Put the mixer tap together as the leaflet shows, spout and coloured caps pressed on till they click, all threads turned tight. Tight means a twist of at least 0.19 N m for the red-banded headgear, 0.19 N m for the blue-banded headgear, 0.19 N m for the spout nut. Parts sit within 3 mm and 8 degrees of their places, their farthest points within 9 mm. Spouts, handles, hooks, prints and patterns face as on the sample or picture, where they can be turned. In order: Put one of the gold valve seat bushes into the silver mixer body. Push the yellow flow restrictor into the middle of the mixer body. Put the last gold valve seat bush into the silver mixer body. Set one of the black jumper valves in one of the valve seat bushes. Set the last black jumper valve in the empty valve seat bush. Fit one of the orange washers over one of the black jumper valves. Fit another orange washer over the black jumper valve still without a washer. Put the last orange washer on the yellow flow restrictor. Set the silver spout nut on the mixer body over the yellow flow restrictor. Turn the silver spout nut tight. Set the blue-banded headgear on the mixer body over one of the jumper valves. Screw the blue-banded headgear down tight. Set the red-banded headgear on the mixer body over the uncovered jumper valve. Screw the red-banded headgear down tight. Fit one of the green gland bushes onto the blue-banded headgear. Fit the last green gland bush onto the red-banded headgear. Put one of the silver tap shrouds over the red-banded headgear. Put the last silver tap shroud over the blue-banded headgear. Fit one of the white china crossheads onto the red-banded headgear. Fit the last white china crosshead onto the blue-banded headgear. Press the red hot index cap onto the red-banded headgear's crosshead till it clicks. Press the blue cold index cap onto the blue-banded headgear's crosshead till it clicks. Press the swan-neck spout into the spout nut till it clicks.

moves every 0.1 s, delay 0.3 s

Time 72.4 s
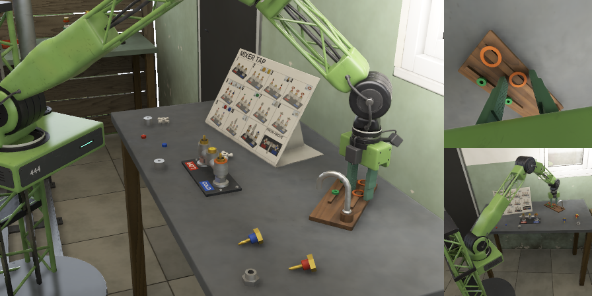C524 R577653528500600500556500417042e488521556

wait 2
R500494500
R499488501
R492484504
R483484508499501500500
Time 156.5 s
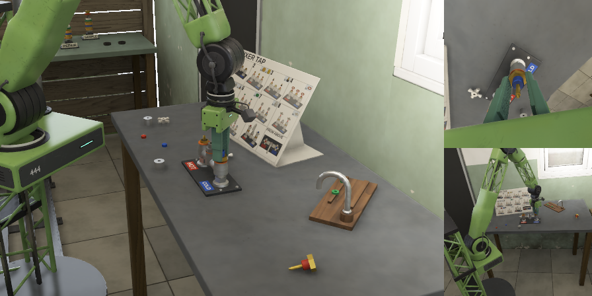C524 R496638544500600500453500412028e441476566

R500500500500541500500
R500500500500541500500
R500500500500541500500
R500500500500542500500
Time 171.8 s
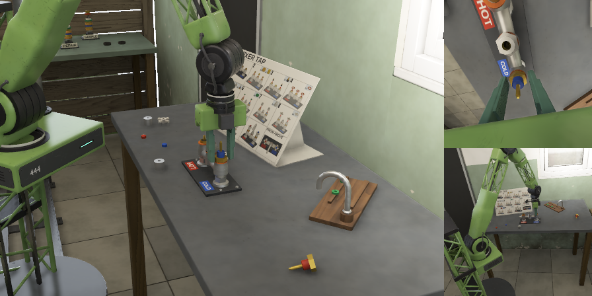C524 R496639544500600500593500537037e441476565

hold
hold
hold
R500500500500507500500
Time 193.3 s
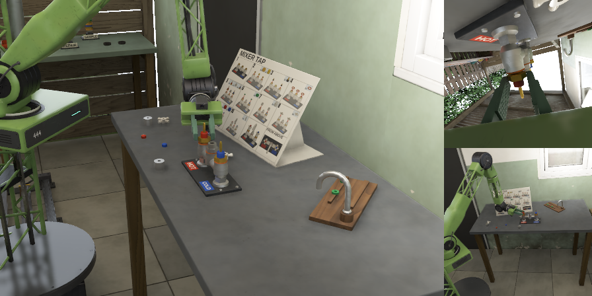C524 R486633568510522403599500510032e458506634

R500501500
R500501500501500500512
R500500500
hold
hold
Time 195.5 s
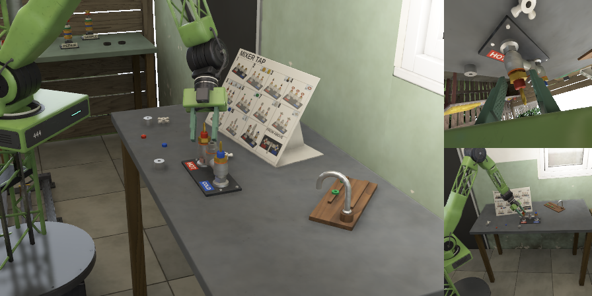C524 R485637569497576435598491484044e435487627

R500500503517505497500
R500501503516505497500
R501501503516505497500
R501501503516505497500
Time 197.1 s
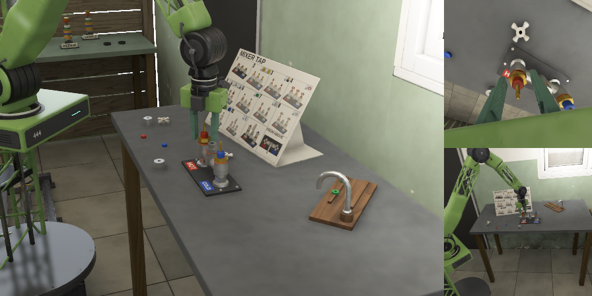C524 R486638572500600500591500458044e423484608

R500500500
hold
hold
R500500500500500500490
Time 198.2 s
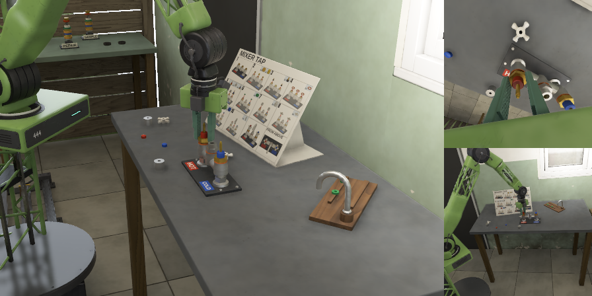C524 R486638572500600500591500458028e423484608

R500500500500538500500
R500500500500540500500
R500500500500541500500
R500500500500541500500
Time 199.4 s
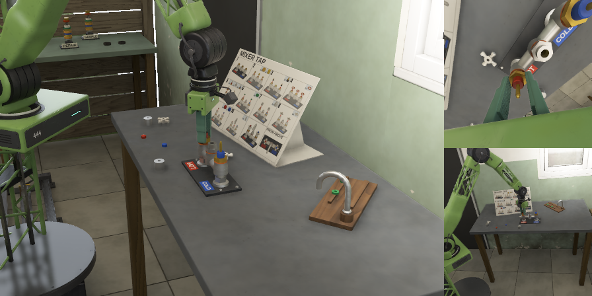C524 R486638572500600500463500407028e423484608

R500500500500540500500
R500500500500541500500
R500500500500541500500
R500500500500541500500
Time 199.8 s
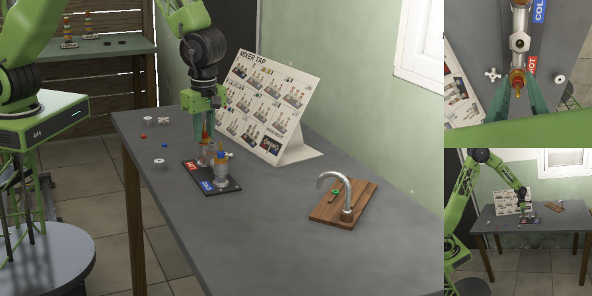C524 R486638572500600500421500438028e423484608

R500500500500541500500
R500500500500541500500
R500500500500541500500
R500500500500541500500
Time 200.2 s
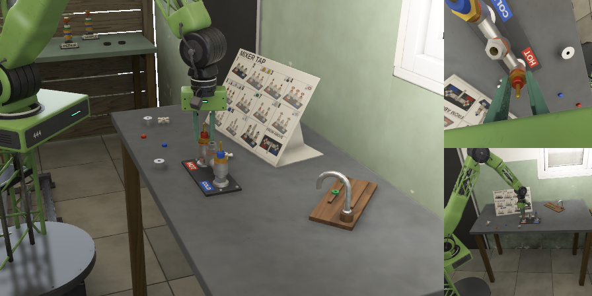C524 R486638572500600500400500501028e423484608

R500500500500541500500
R500500500500541500500
R500500500500541500500
R500500500500541500500
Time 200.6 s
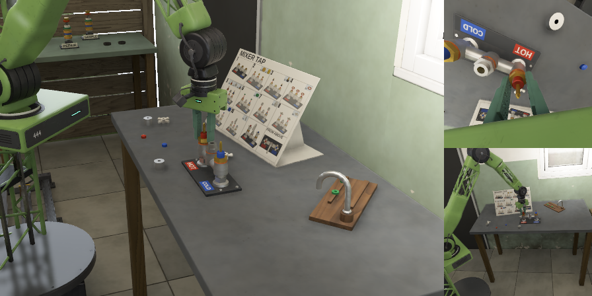C524 R486638572500600500419500558028e423484608

R500500500500541500500
R500500500500540500500
R500500500500538500500
R500500500500533500500
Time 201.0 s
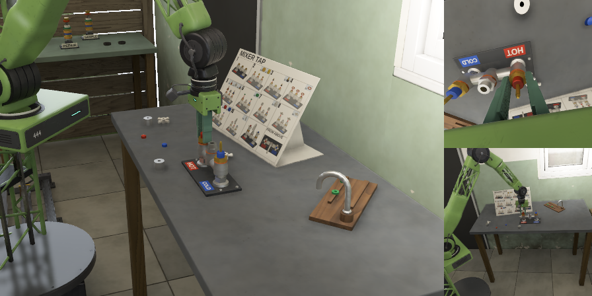C524 R486638572500600500467500594028e423484608

R500500500500523500500
R500500500500511500500
hold
hold
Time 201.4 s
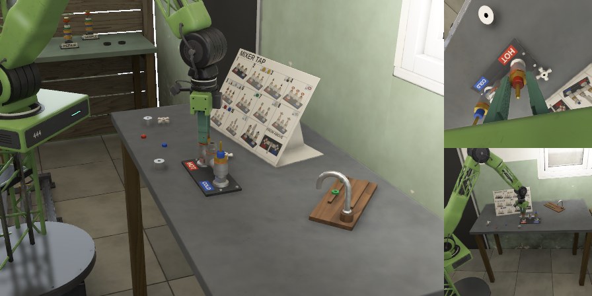C524 R486638572500600500521500598028e423484608

R500500500500500500510
hold
hold
hold
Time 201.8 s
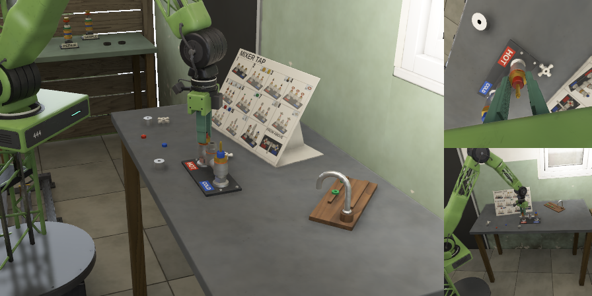C524 R486638572500600500531500595028e423484608

R500500500500498500500
R500500500500487500500
R500500500500476500500
R500500500500467500500
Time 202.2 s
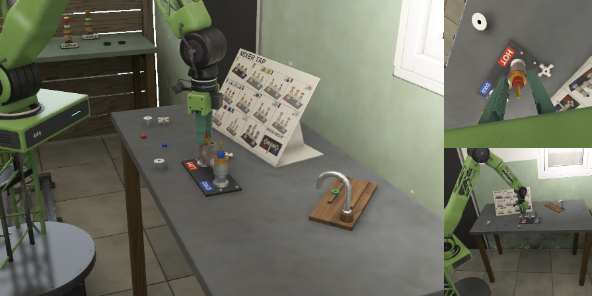C524 R486638572500600500530500595038e423484608

R500500500500461500500
R500500500500459500500
R500500500500458500500
R500500500500458500500
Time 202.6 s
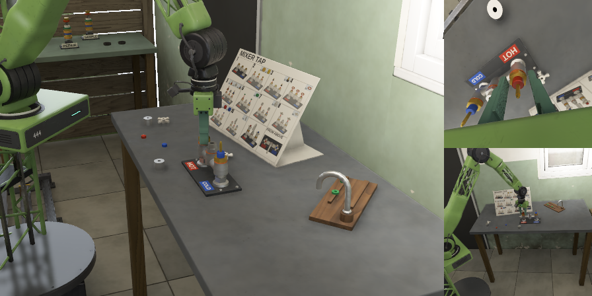C524 R486638572500600500492500600038e423484608

R500500500500459500500
R500500500500459500500
R500500500500459500500
R500500500500458500500
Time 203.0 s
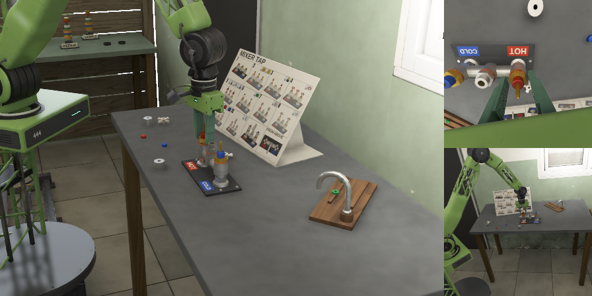C524 R486638572500600500436500577038e423484608

R500500500500458500500
R500500500500459500500
R500500500500459500500
R500500500500459501500
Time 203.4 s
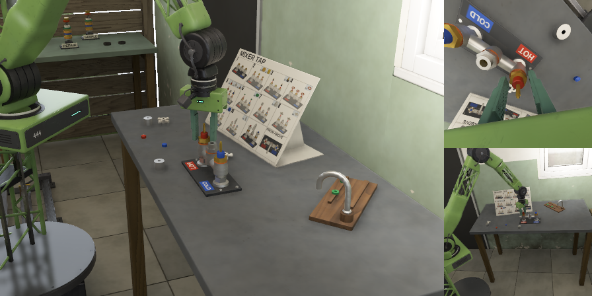C524 R486638572500600500403500526038e423484608

R500500500500458501500
R500500500500458500500
R500500500500459500500
R500500500500459500500
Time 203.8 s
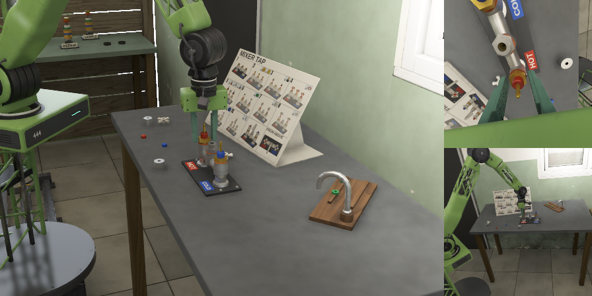C524 R486638572500600500406500466038e423484608

R500501500500458500500
R500500500500458500500
R500500500500459500500
R500500500500459500500
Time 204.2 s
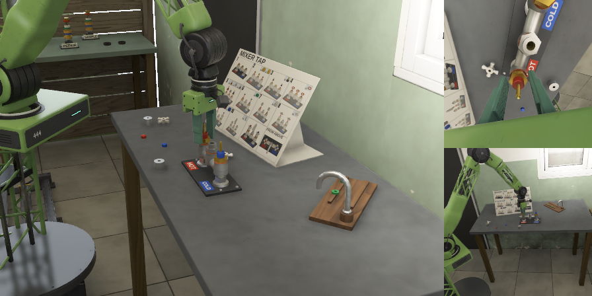C524 R486638572500600500443500418038e424484608

R500500500500459500500
R500500500500459500500
R500500500500458500500
R500500500500458500500
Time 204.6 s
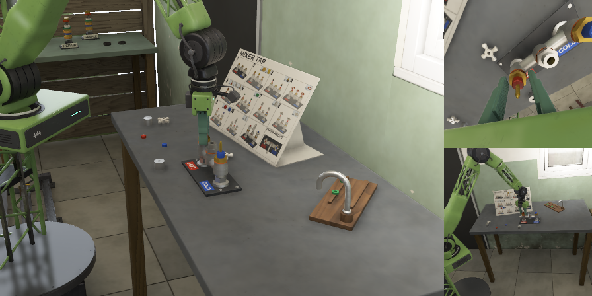C524 R486638572500600500501500400038e423484608

R500500500500459500500
R500500500500459500500
R500500500500459500500
R500500500500458500500
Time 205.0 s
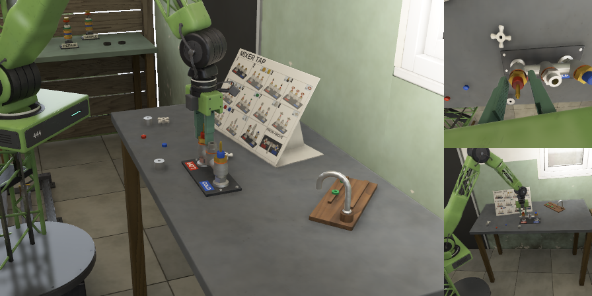C524 R486638572500600500559500419038e423484608

R500500500500458500500
R500500500500459500500
R500500500500463500500
R500500500500468500500
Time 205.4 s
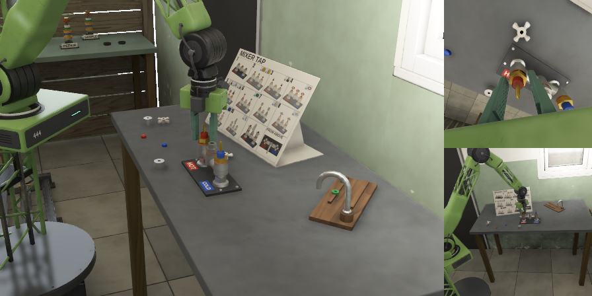C524 R486638572500600500595500468038e423484608

R500500500500480500500
R500500500500492500500
hold
R500500500500500500482
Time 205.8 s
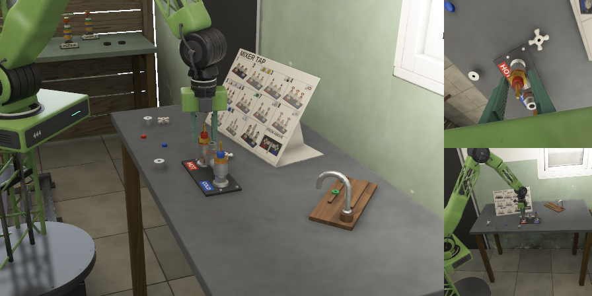C524 R486638572500600500598500519038e423484608

hold
hold
hold
R500500500500501500500
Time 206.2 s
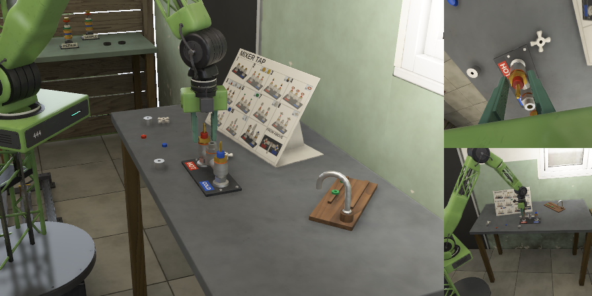C524 R486638572500600500598500522033e423484608

R500500500500510500500
R500500500500522500500
R500500500500532500500
R500500500500538500500
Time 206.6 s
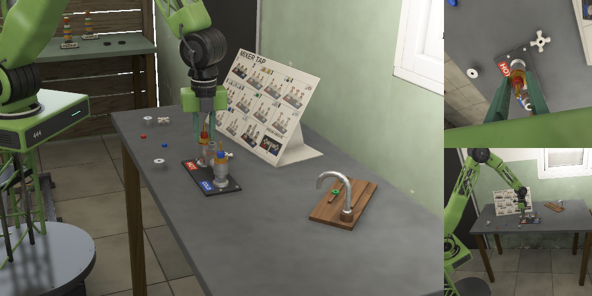C524 R486638572500600500598500520028e423484608

R500500500500541500500
R500500500500541500500
R500500500500541500500
R500500500500542500500
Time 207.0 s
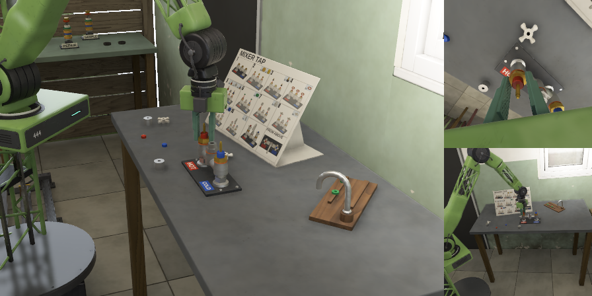C524 R486638572500600500596500471028e423484608

R500500500500542500500
R500500500500541500500
R500500500500541500500
R500500500500542500500
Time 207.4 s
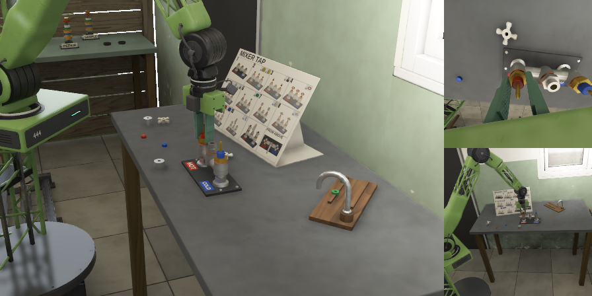C524 R486639572500600500561500421028e423484608

R500500500500542500500
R500500500500541500500
R500500500500541500500
R500500500500541500500
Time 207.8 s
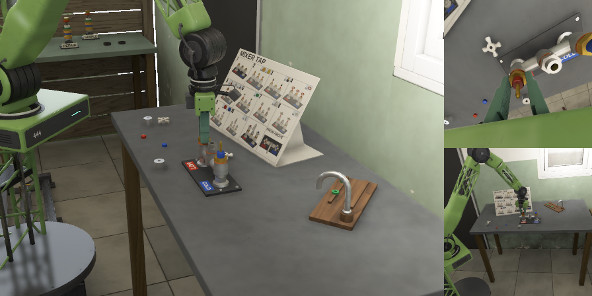C524 R486639572500600500505500400028e423484608

R500500500500542500500
R500500500500542500500
R500500500500541500500
R500500500500541500500
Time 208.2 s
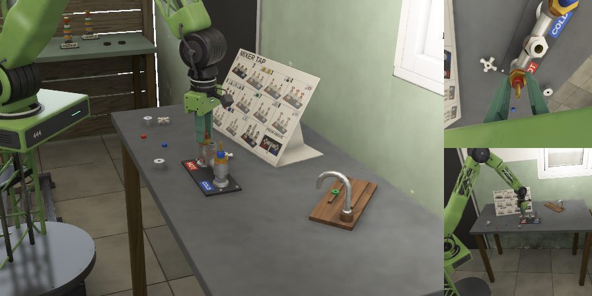C524 R486639572500600500447500415028e423484608

R500500500500542500500
R500500500500542500500
R500500500500541500500
R500500500500541500500
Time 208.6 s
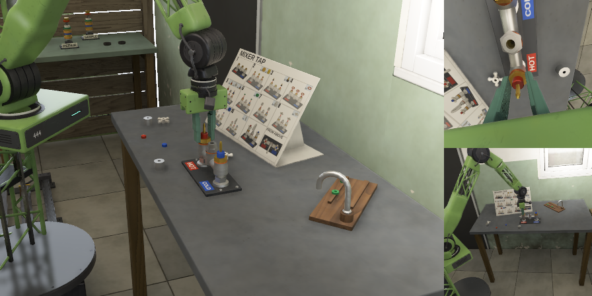C524 R486639572500600500408500462028e424484608

R500500500500542500500
R500500500500542500500
R500500500500541500500
R500500500500541500500
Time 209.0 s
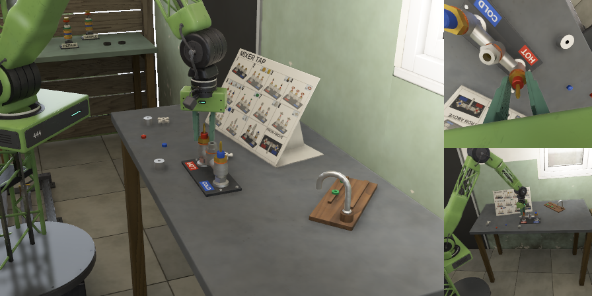C524 R486639572500600500403500522028e424484608

R500500500500541500500
R500500500500542500500
R500500500500542500500
R500500500500541500500
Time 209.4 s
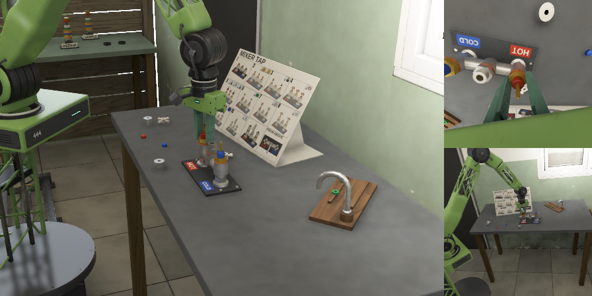C524 R486639572500600500433500574028e424484608

R500500500500541500500
R500500500500539500500
R500500500500534500500
R500500500500523500500
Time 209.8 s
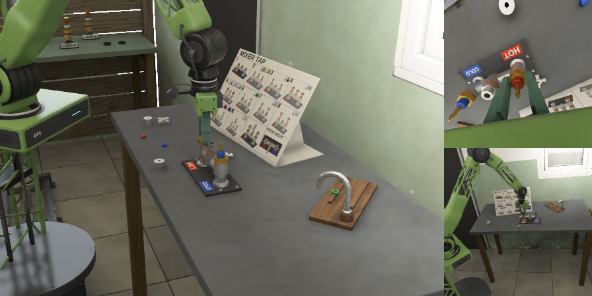C524 R486639572500600500488500599028e424484608

R500500500500510500500
hold
hold
R500500500500500500510
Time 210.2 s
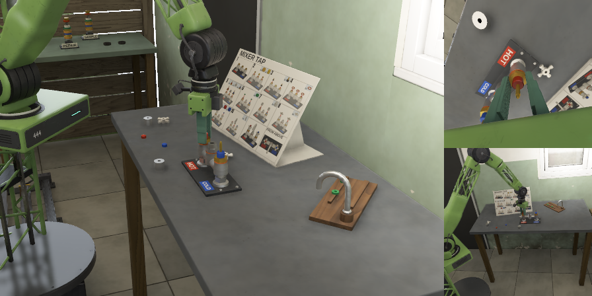C524 R486639572500600500530500595028e424485608

R500500500500500500509
hold
hold
R500500500500497500500
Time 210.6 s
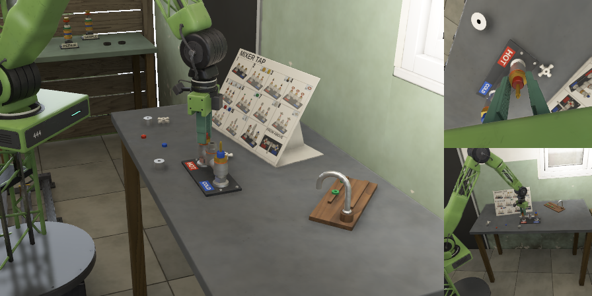C524 R486639572500600500531500595033e424485608

R500500500500486500500
R500500500500475500500
R500500500500466500500
R500500500500461500500
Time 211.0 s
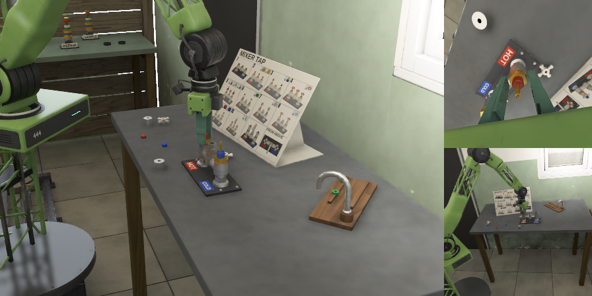C524 R486639572500600500527500596037e424485608

R500500500500459500500
R500500500500459500500
R500500500500458500500
R500500500500458500500
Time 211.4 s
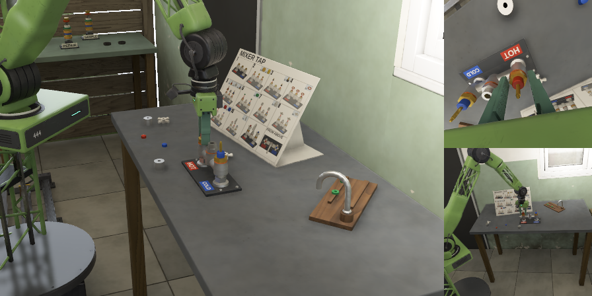C524 R486639572500600500476500597037e424485608

R500500500500459500500
R500500500500459500500
R500500500500458500500
R500500500500458500500
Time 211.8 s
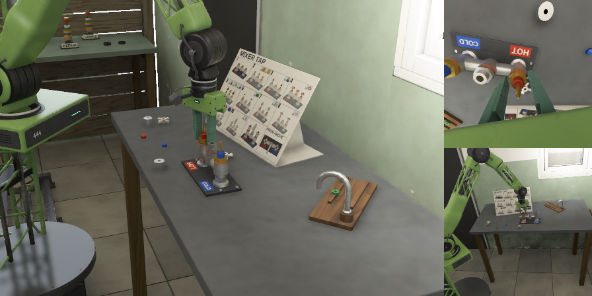C524 R486639572500600500424500565037e424485608

R500500500500459500500
R500500500500459500500
R499500500500459500500
R499500500500459500500
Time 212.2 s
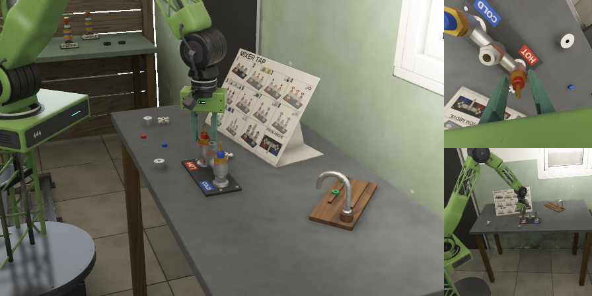C524 R486639572500600500400500509037e424484608

R500500500500458500500
R501500500500458501500
R500500500500459501500
R500500500500459500500
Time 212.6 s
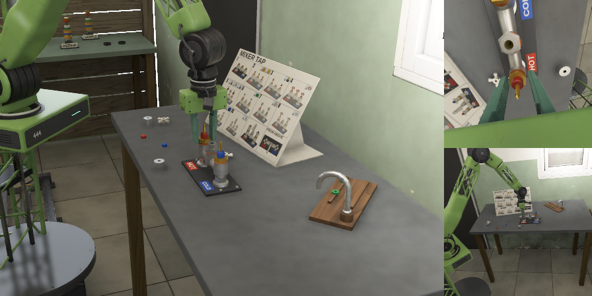C524 R485639572500600500413500450037e423484608

R500500500500458500500
R500500500500458500500
R500500500500459500500
R500499500500459500500
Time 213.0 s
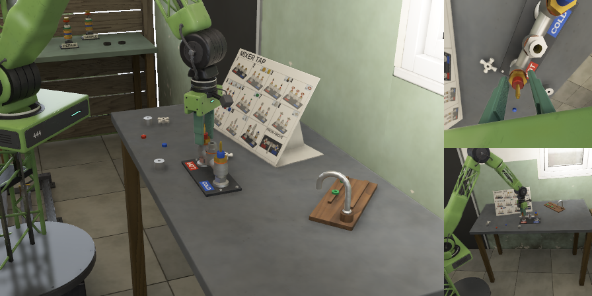C524 R486639572500600500458500409037e424484608

R500500500500459500500
R500500500500459500500
R500500500500458500500
R500500500500458500500
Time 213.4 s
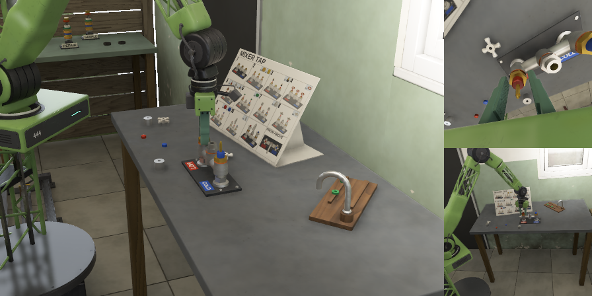C524 R486639572500600500518500402037e424484608

R500500500500459500500
R500500500500459500500
R500500500500458500500
R500500500500458500500
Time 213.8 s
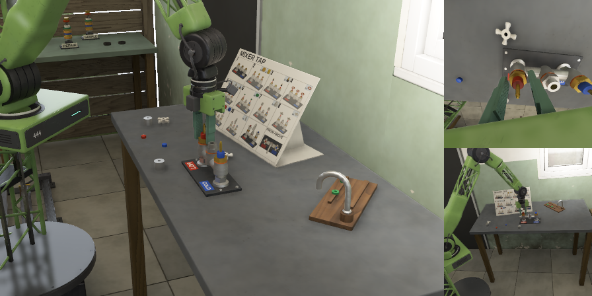C524 R486639572500600500572500430037e424484608

R500500500500459500500
R500500500500463500500
R500500500500469500500
R500500500500481500500
